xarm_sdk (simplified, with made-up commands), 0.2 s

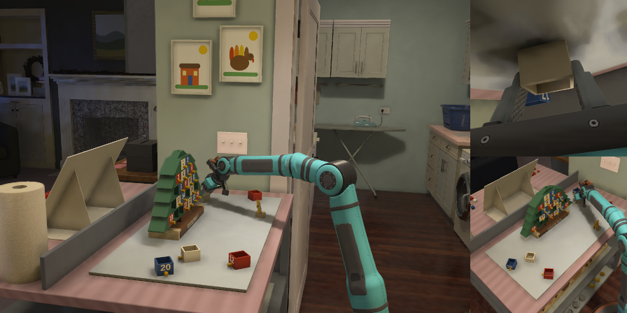R 879 -355 42, 63 -22 -74, 32 95 0, 50. Base. Camera 71 1576 638, 31 -93 -19, -95 -32 2
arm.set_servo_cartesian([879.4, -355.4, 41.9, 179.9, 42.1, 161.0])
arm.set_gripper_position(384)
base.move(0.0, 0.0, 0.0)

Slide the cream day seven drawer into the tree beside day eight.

arm.set_servo_cartesian([876.4, -355.6, 42.7, 179.8, 42.0, 160.7])
arm.set_gripper_position(341)
